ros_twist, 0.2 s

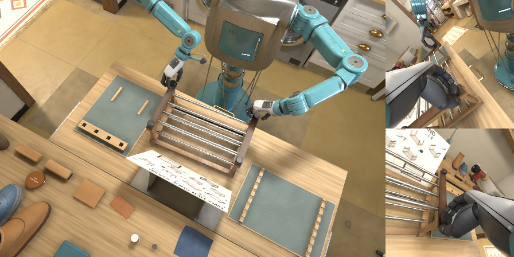R 474 -200 206, 1 0 -100, 87 -49 1, 33, tips 15 23 124, 24 70 125, 6 71 125. L 480 204 208, 0 1 -100, 0 100 1, 36, tips 15 -21 124, 24 -73 126, 6 -72 126. Base. Camera 1139 115 1271, -41 -12 -90, -39 92 5

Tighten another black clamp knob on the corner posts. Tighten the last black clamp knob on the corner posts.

right_twist: {linear: {x: -0.003, y: -0.002, z: 0.003}, angular: {x: -0.03, y: 0.01, z: 1.69}}
right_gripper: {position: 0.036}
right_thumb: {thumb_x: 0.000, thumb_y: 0.000, thumb_z: 0.000}
right_index: {index_x: 0.000, index_y: 0.008, index_z: 0.000}
right_middle: {middle_x: 0.000, middle_y: 0.005, middle_z: 0.000}
left_twist: {linear: {x: 0.000, y: 0.000, z: 0.000}, angular: {x: 0.01, y: 0.00, z: 1.69}}
left_gripper: {position: 0.037}
left_thumb: {thumb_x: 0.000, thumb_y: 0.000, thumb_z: 0.000}
left_index: {index_x: 0.000, index_y: 0.000, index_z: 0.000}
left_middle: {middle_x: 0.000, middle_y: 0.000, middle_z: 0.000}
cmd_vel: {linear: {x: 0.000, y: 0.000}, angular: {z: 0.00}}
